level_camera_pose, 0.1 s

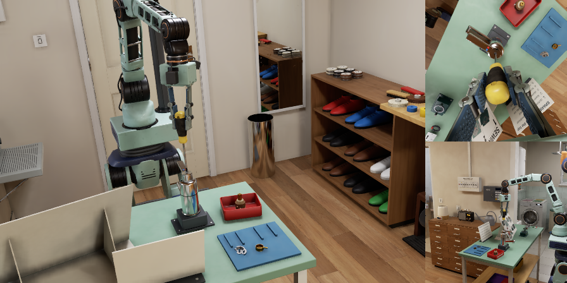R -135 477 1366, -3 100 -8, 92 0 -39, 31. Base. Camera 838, -3 37 93, 100 8 0
R466619592497600492592500461031 B500500500

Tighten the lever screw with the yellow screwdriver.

R467620591494600495563500422023
